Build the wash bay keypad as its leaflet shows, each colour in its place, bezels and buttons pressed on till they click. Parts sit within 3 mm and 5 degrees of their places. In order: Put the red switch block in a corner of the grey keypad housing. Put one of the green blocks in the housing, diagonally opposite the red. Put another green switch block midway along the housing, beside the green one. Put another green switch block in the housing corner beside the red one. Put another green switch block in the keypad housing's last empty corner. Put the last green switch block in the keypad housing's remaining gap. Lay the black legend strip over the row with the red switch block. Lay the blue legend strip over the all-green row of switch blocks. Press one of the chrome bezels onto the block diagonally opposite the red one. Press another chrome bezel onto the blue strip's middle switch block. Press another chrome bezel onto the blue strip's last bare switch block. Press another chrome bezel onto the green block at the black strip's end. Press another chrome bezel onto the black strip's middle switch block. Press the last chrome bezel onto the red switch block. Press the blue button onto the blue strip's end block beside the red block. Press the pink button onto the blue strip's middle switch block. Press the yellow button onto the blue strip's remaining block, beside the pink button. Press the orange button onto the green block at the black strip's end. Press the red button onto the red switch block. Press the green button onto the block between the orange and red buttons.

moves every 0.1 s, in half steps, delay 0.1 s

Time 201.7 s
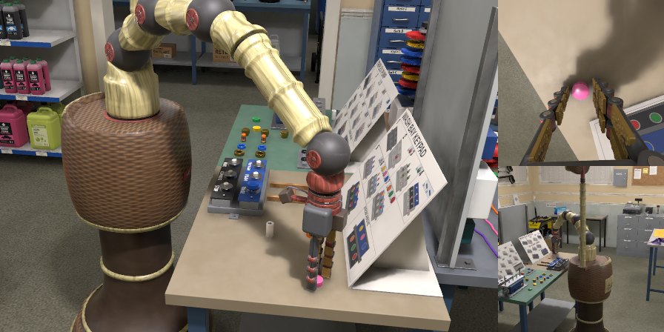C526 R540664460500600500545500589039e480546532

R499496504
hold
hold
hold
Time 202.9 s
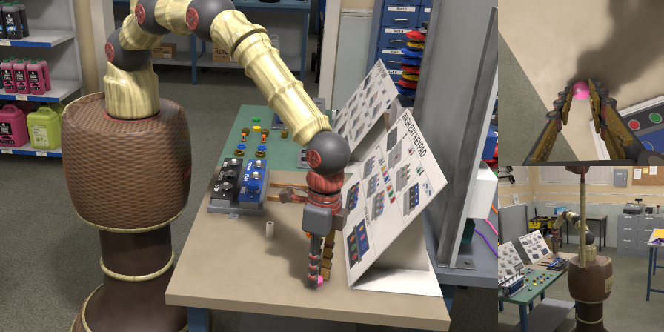C526 R540664460500600500545500589028e480546532

R493426519
R487416542
R477432575
R468458601
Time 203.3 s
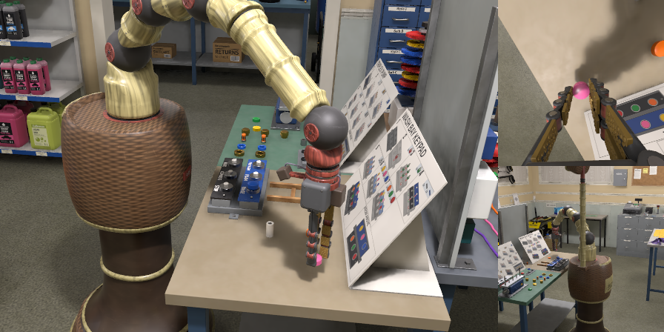C526 R538651465501600499545500589028e477535536

R463478616
R463480616
R463480616
R463482616
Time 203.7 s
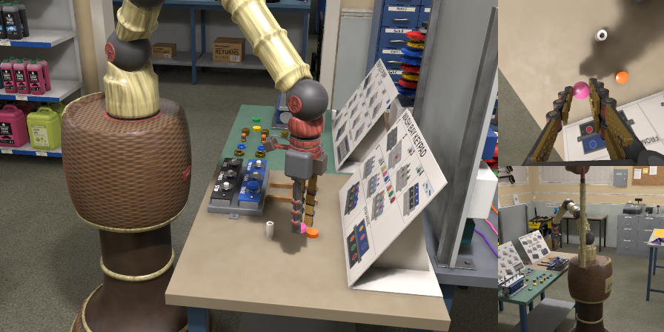C526 R531647487501600499545501589028e472518549

R463480616
R462482618
R462482618
R462486618
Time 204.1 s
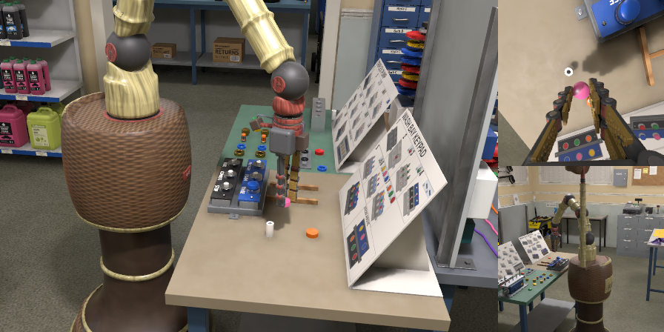C526 R524644510501600499545501589028e466506562

R463488616
R463490616
R463492616
R462496618
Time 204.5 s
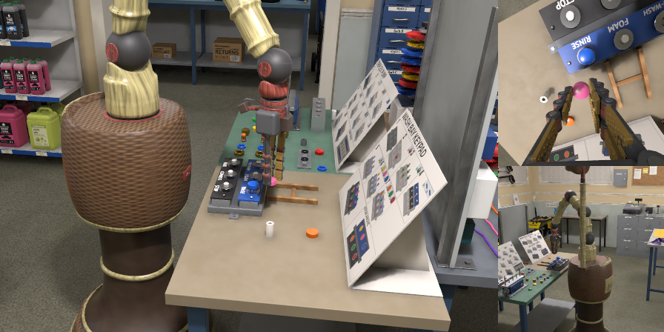C526 R517642533501600499545501589028e459497575

R463498614
R466502605
R475516574
R485530544
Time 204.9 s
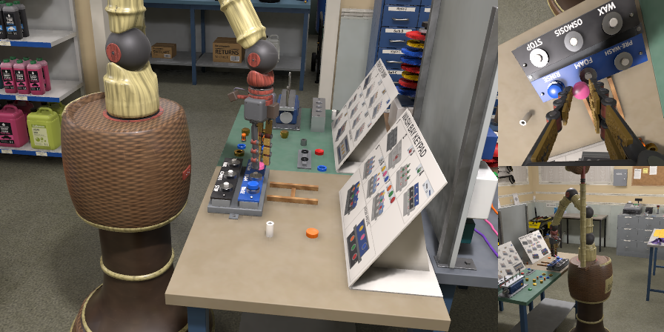C526 R510642553501600499545501589028e453492587

R496526516
hold
hold
R496496501
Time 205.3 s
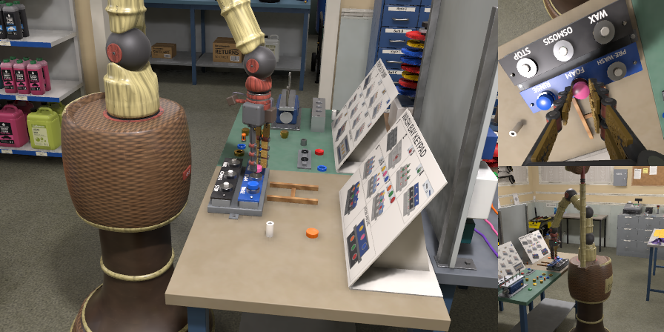C526 R509647559500600500545500589028e455493588

hold
hold
hold
hold
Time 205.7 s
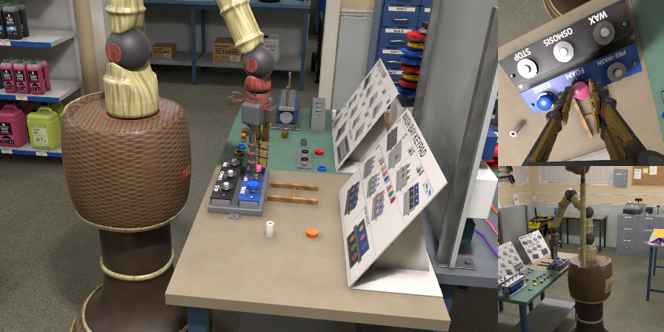C526 R509647559500600500545500589028e454493588

hold
R499498498
hold
R499498498
hold
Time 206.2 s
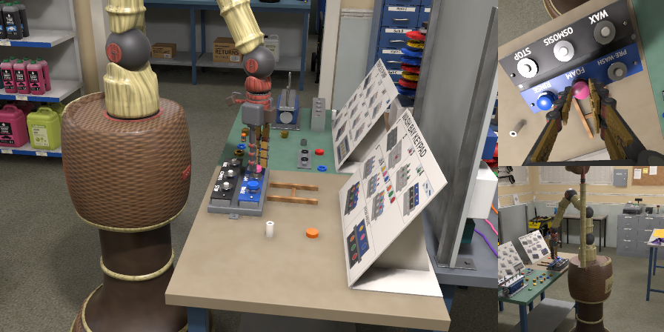C526 R509647559500600500545500589028e455493588

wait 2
R498500500
R500504500
R500508500
R500510500
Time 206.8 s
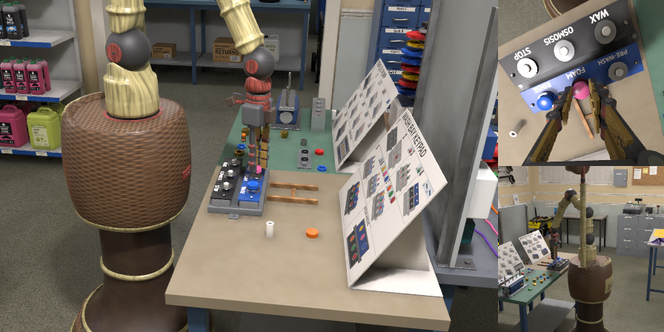C526 R509648558500600500545500589028e455493587

R498512501
R496512501
R496518501
R498522501
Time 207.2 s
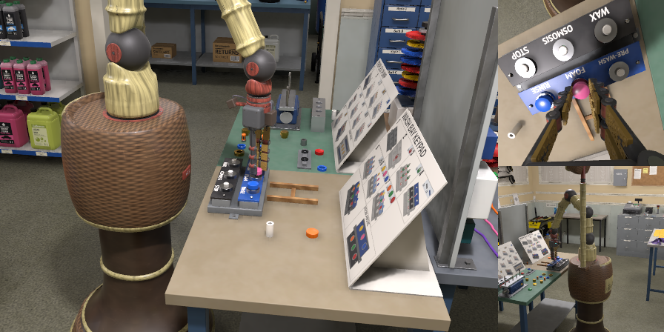C526 R509649558500600500545500589028e456494587

hold
hold
R500514502
hold
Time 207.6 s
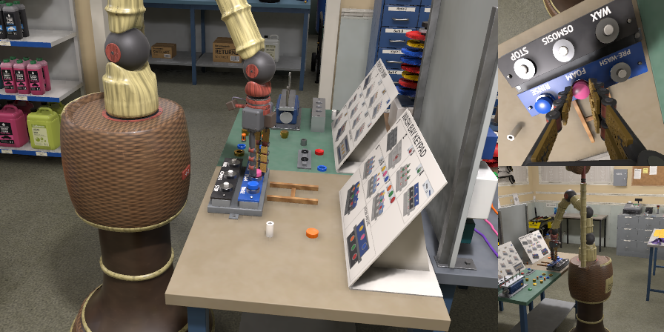C526 R509650558500600500545500589028e457495586

hold
R500502502
R500494502
R500492502
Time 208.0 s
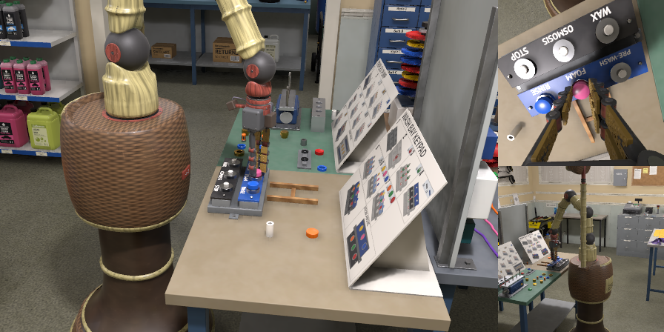C526 R509650558500600500545501589028e457495586

hold
hold
R500490502500500498510
R500490502500500498508
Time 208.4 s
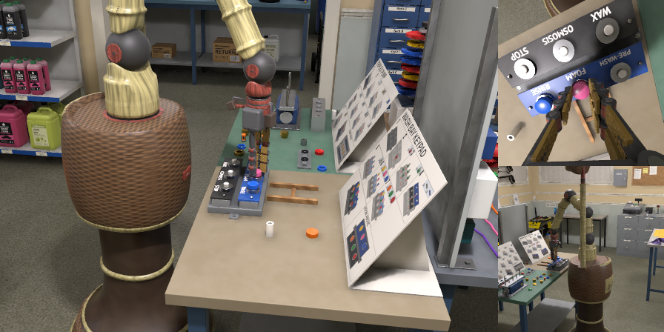C526 R509650558500600500545500589028e457495587

hold
hold
hold
hold
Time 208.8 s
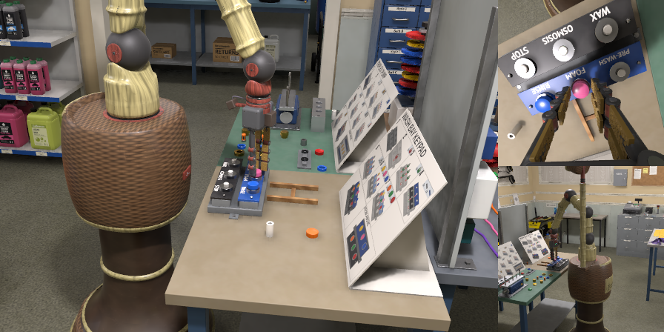C526 R509649558500600500545500589036e456494587

hold
hold
R498480500
R499460506500498500505
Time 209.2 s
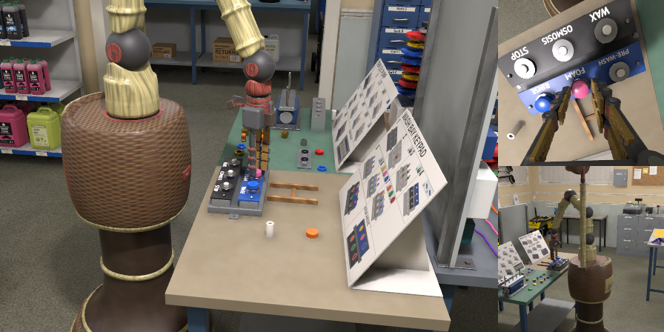C526 R509649558500600500545500589036e456494587

R500450533
R498456565500496500500
R499476597500492500500
R501496612502490500500
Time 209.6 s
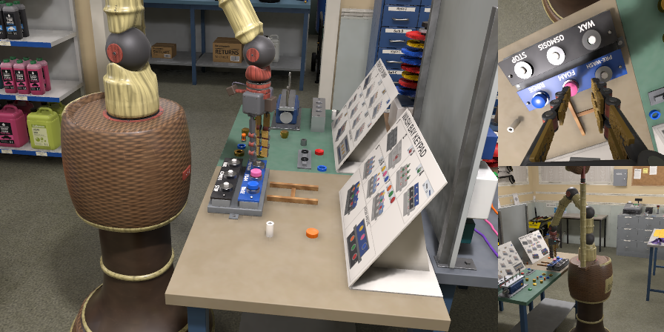C526 R509641567501600499543500590037e451490592

R501510620502492500500
R501510620502492500500
R499510621502492500500
R497510621502490499500
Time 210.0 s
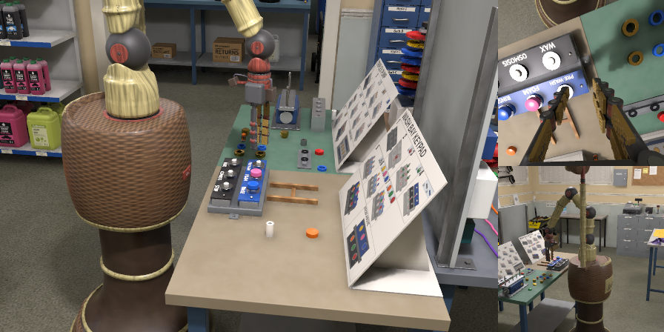C526 R510642590500600499538501593041e449488602

R499510619504492499500
R499508619504492499500
R499510619504492501500
R499510619502490500500
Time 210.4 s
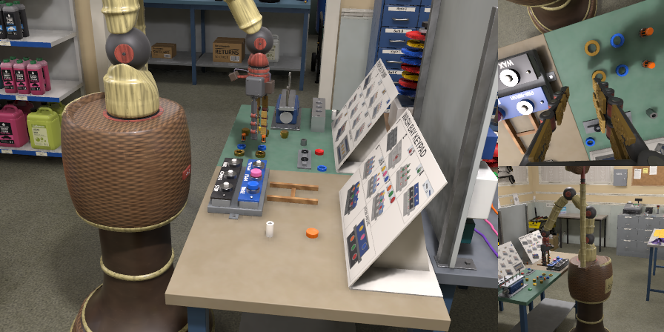C526 R510645614500600499532501595041e450489611

R499510619504492501500
R501510620504492499500
R499510619504492499500
R499510619504490499500
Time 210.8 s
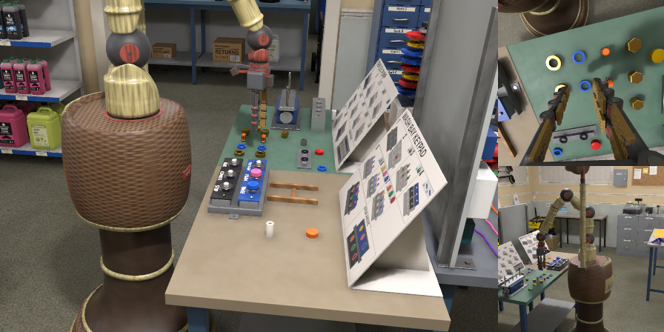C526 R510647638500600498527501596041e453491621

R499510619504490501500
R501510620504492501500
R501510618502492500500
R500508609502492499500
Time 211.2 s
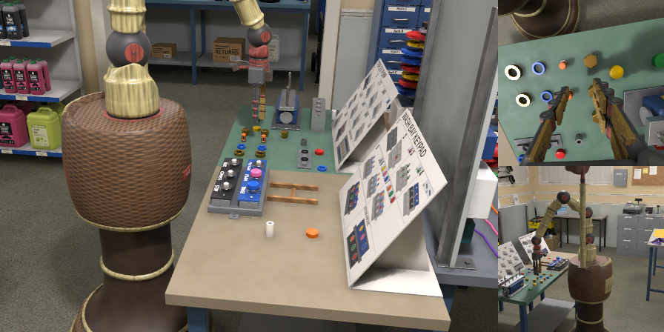C526 R510649659500600499521501598041e457494633

R499506588504494499500
R499504564504496499500
R498500532
R499498512
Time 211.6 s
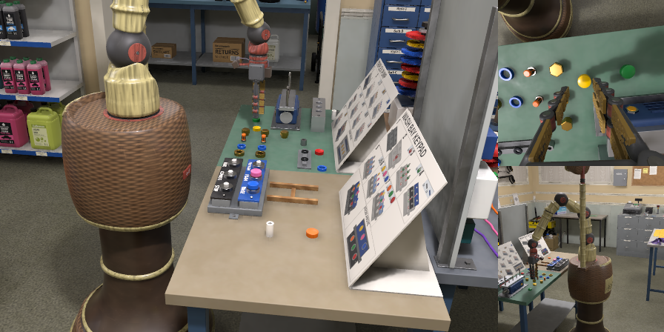C526 R510651679501600499517501599041e459498642

hold
hold
hold
R498516500
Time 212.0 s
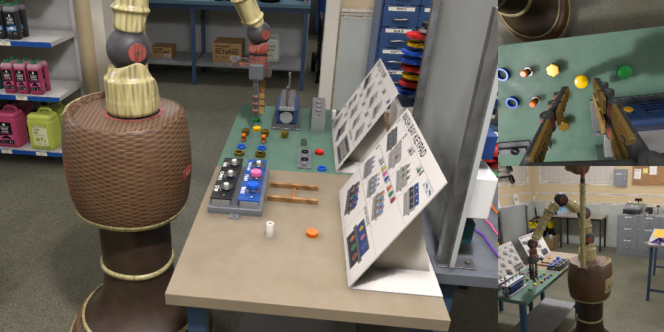C526 R510651680501600500517500599041e459498643

R498534500
R498546500
R500544500
R498540500
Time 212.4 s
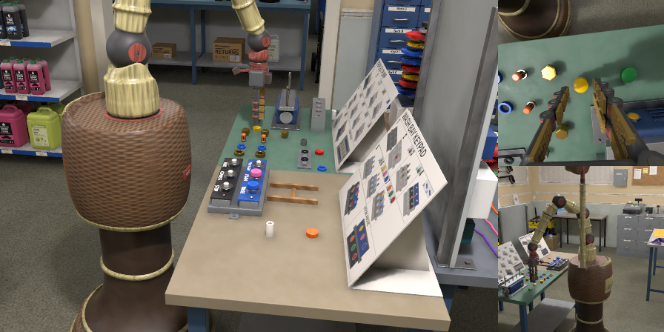C526 R511657680500600500517500599041e462501645

R496532499500500500460
R498516500
R498504500
hold
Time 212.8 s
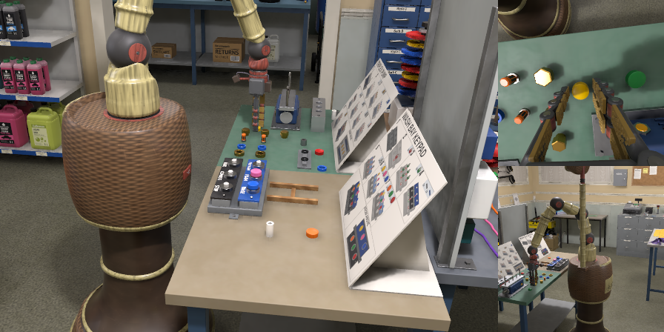C526 R511664680500600500517500599039e466506648

hold
hold
hold
hold
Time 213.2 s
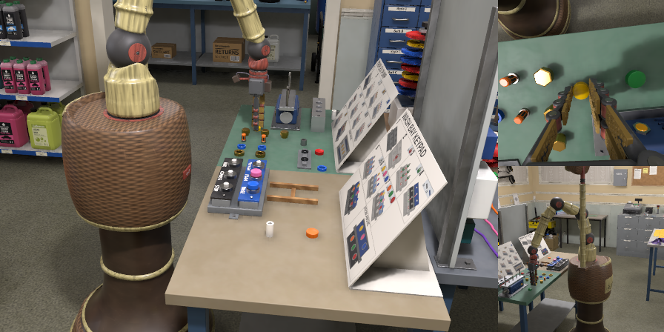C526 R511664680500600500517500599028e466506648

R499480498
R499460498
R499432489
R497420472
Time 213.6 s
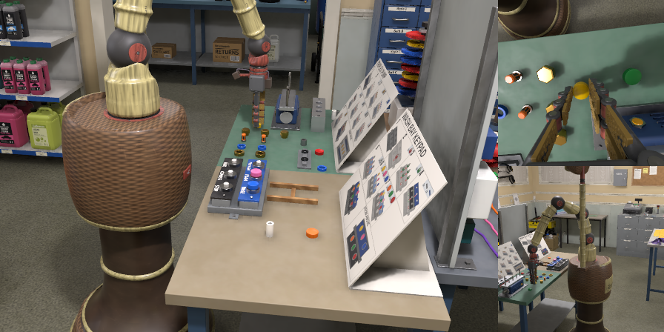C526 R511660680500600500517500599028e464504647

R498432442
R498456411
R498476392
R500484386
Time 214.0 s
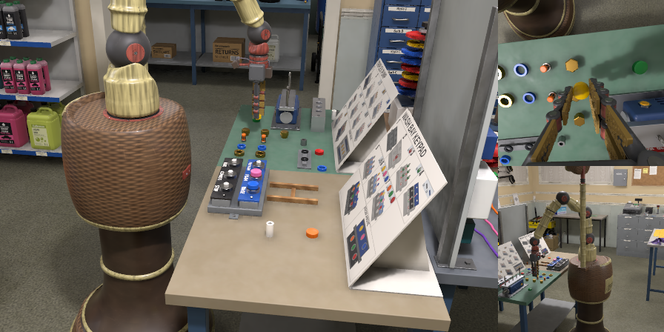C526 R511648667500600501517499599028e457495637

R498488386
R498488386
R498488386
R498488386
